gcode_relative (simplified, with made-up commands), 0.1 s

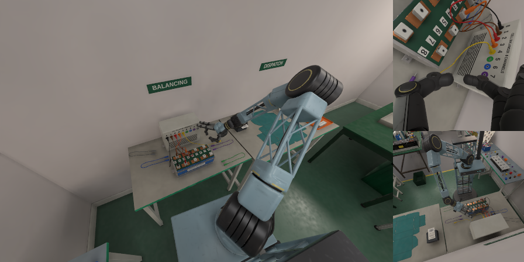R 661 -145 182, 33 63 -71, 60 44 67, 18, tips 0 -22 157, 30 125 157, 0 20 160, -30 122 159. Camera 16 176 956, 67 -23 -71, -33 -94 0

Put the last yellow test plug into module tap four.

G91 G1 X-1.3 Y-14.2 Z-7.0 A-3.6 B2.9 C-3.4 S18.3
